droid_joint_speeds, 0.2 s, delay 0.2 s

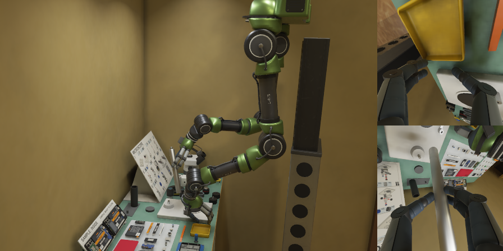R joints -39 -5 102 -25 -70 -67, 459 82 1010, 29 59 -75, -58 73 35, 15, tips 0 -17 143, 12 15 145, -12 15 147. L joints 10 -17 82 31 -54 153, 285 179 808, -37 -31 -88, 93 -19 -32, 46, tips 0 31 145, 12 -32 147, -12 -32 147. Torso joints 832. Base. Camera -105 1579 1591, 31 -92 -23, -95 -32 3

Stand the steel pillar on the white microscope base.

[-0.01, -0.03, -0.08, -0.21, 0.50, -0.31, 0.99, 0.000, -0.002, 0.005, 0.000, 0.000, 0.000, 0.000, 0.000, 0.000, 0.00, 0.00, 0.00, 0.00, 0.00, 0.00, 0.60, 0.000, 0.000, 0.000, 0.000, 0.000, 0.000, 0.000, 0.000, 0.000, 0.000, 0.000, 0.000, 0.00]
